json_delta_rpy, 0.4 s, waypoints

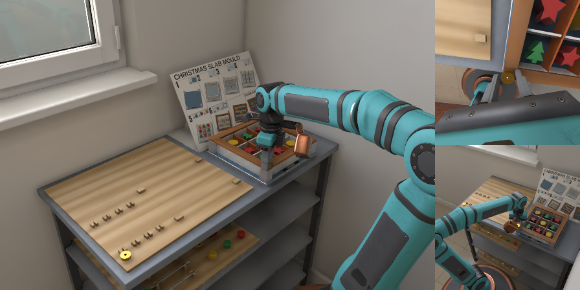R 351 -267 83, 0 0 -100, -4 -100 0, 34. Camera 114 743 753, 32 -80 -51, -93 -38 1

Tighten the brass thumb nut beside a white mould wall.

{"arm": {"position": {"x": -0.5, "y": -0.5, "z": -0.1}, "rotation": {"roll": 0.0, "pitch": -0.1, "yaw": 57.0}}}
